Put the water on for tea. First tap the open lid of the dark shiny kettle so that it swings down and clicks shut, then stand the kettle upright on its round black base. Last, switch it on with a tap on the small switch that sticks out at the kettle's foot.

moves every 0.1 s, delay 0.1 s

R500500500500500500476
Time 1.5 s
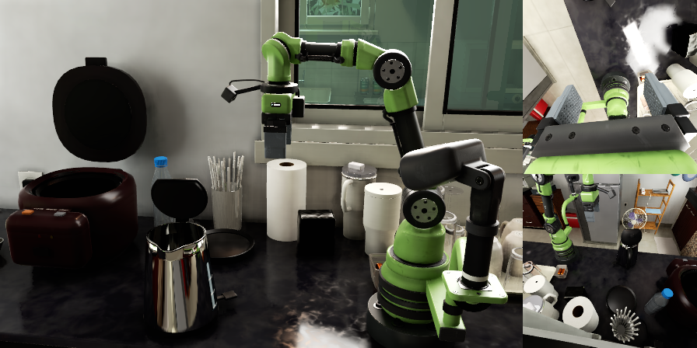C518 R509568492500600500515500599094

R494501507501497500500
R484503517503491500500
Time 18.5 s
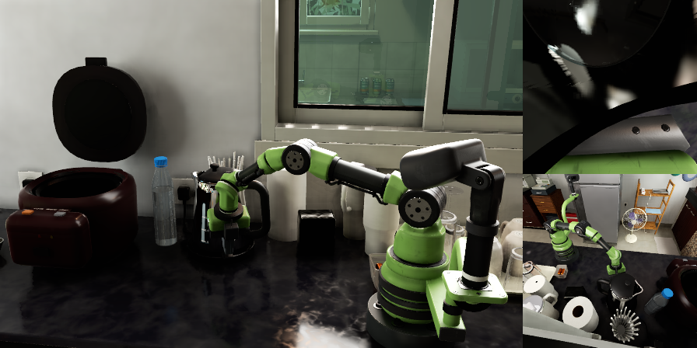C518 R479647543494597525597500524000

R500509500
R500505500
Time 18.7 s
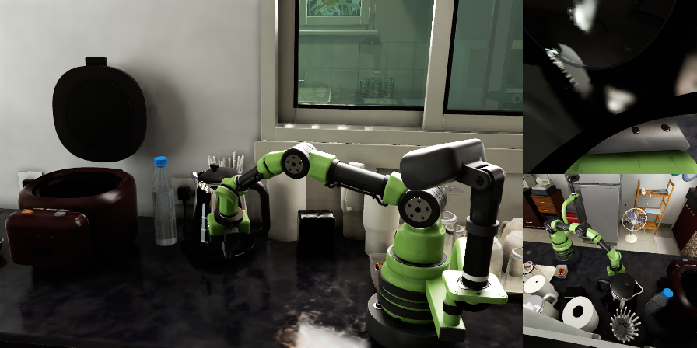C518 R479649543494597525597500524000

R500500500
R501487498
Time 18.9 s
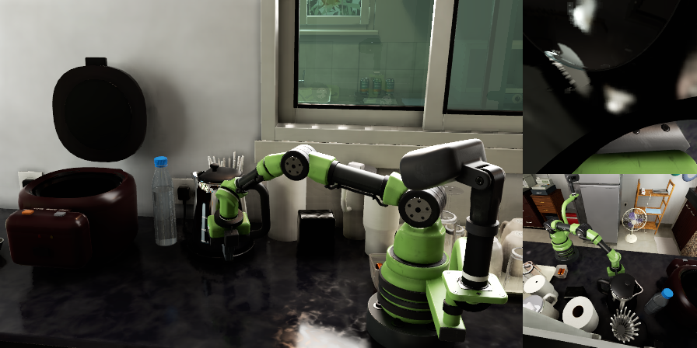C518 R479650543494597525597500524000

R501473496500500500540
R502457490500500500540
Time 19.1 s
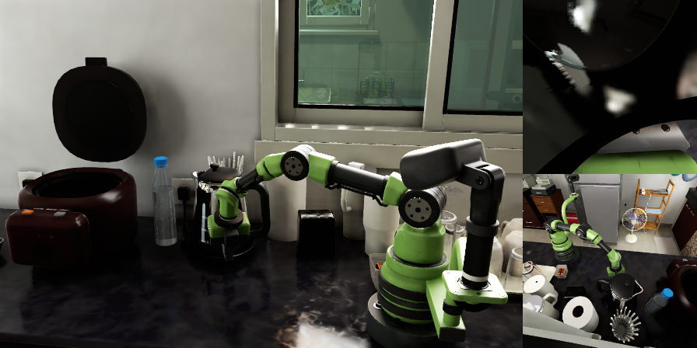C518 R479650542494597525597500524000

R504446484500500500540
R506440477500500500540
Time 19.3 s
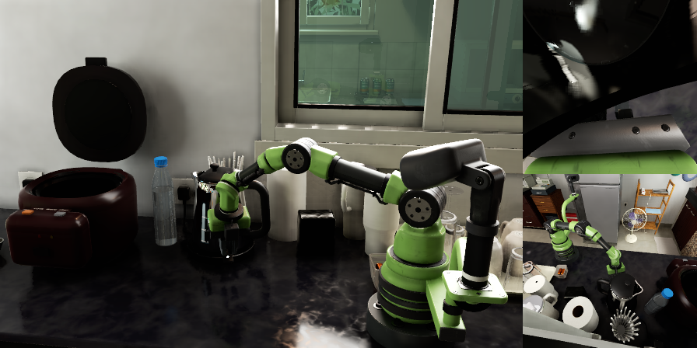C518 R480646542494597525597500524015

R507440472500500500540
R507446470499501500529
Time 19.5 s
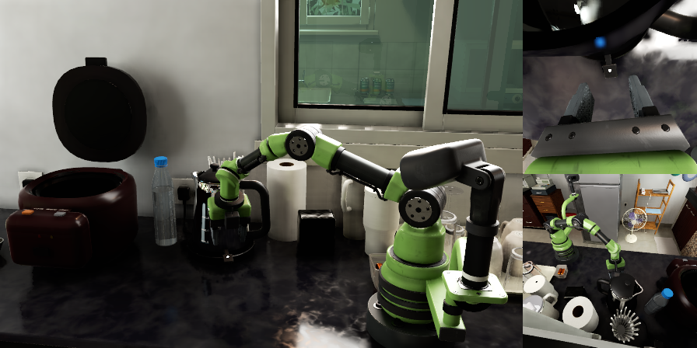C518 R480635538494596526597500524065

R507456472
R505471480
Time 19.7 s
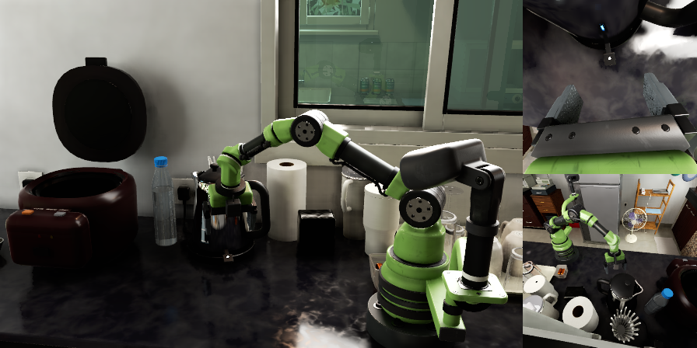C518 R481626534493596526597500524094

hold
hold
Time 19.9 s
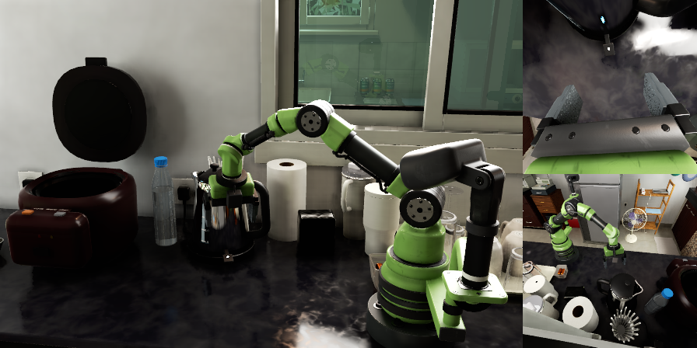C518 R482620530493597525597500523094

R501498499
hold
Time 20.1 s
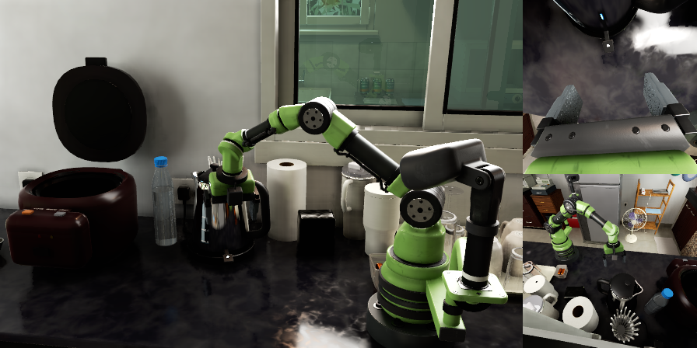C518 R483619529494597525597500523094

hold
R500500500
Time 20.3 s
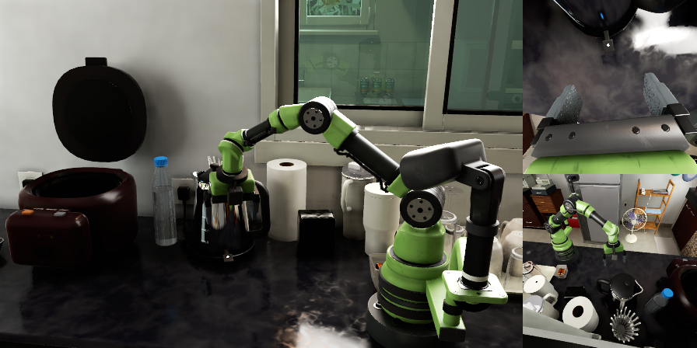C518 R483618529494597525597500523094

hold
hold
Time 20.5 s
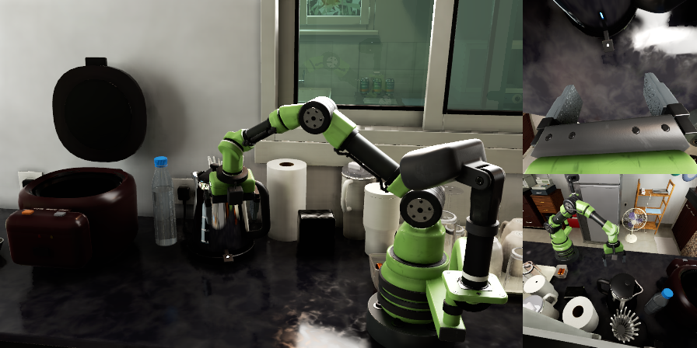C518 R483618529494597525597500523094

hold
hold
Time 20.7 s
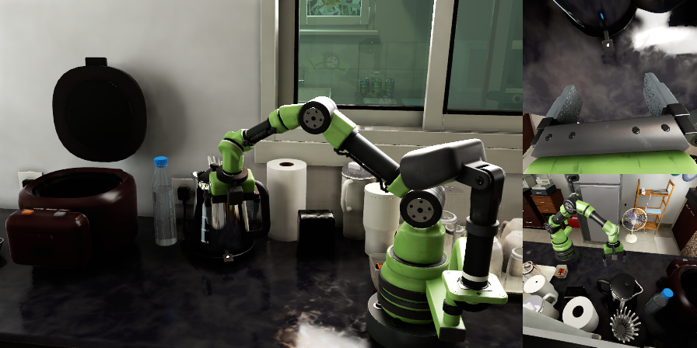C518 R483618529494597525597500523094

hold
hold
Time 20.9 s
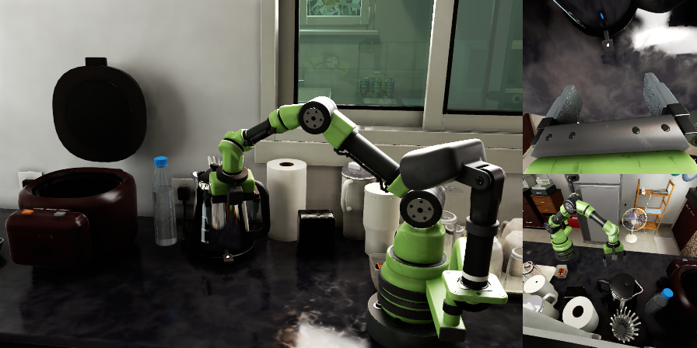C518 R483618529494597525597500523094

done
